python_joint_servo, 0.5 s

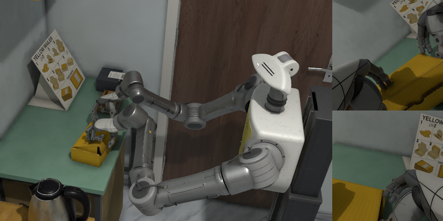R joints 35 24 -14 102 24 -90 54, 717 -231 80, 5 34 -94, 95 -30 -6, 44, tips 14 21 134, 27 84 135, 7 79 135, -11 44 66. L joints 59 17 -60 98 17 -88 71, 680 -74 99, 16 -2 -99, -98 12 -16, 59, tips 12 -13 135, 26 -87 136, 7 -90 136, -11 -44 71. Torso joints 617. Base. Camera 273 1370 1347, 9 -81 -58, -98 -16 8
right.servo_j([0.607, 0.425, -0.241, 1.778, 0.410, -1.571, 0.934])
right.gripper.move(0.044)
right.move_thumb(0.014, 0.021, 0.134)
right.move_index(0.027, 0.084, 0.135)
right.move_middle(0.007, 0.079, 0.135)
right.move_ring(-0.011, 0.044, 0.066)
left.servo_j([1.030, 0.294, -1.050, 1.705, 0.292, -1.539, 1.238])
left.gripper.move(0.059)
left.move_thumb(0.012, -0.013, 0.135)
left.move_index(0.026, -0.087, 0.136)
left.move_middle(0.007, -0.090, 0.136)
left.move_ring(-0.011, -0.044, 0.071)
torso.move(0.617)
base.move(0.000, 0.000, 0.000)

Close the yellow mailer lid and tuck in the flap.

right.servo_j([0.594, 0.419, -0.253, 1.760, 0.405, -1.553, 0.928])
right.gripper.move(0.030)
right.move_thumb(0.014, 0.024, 0.134)
right.move_index(0.026, 0.080, 0.135)
right.move_ring(-0.011, 0.045, 0.065)
left.servo_j([1.039, 0.274, -1.007, 1.689, 0.453, -1.620, 1.202])
left.gripper.move(0.055)
left.move_thumb(0.013, -0.013, 0.135)
left.move_index(0.026, -0.085, 0.136)
left.move_middle(0.007, -0.084, 0.135)
left.move_ring(-0.011, -0.044, 0.072)
torso.move(0.616)
